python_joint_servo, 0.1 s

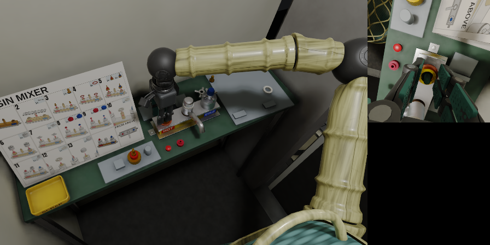R joints 127 27 69 109 -59 -78 -29, 632 20 96, -1 1 -100, 98 20 -1, 28. Torso joints 465. Base. Camera 147 155 832, 50 -22 -84, -29 -95 8
arm.servo_j([2.213, 0.463, 1.201, 1.896, -1.032, -1.357, -0.503])
arm.gripper.move(0.028)
torso.move(0.465)
base.move(0.000, 0.000, 0.000)

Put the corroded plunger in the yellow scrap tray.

arm.servo_j([2.208, 0.461, 1.190, 1.907, -1.046, -1.337, -0.495])
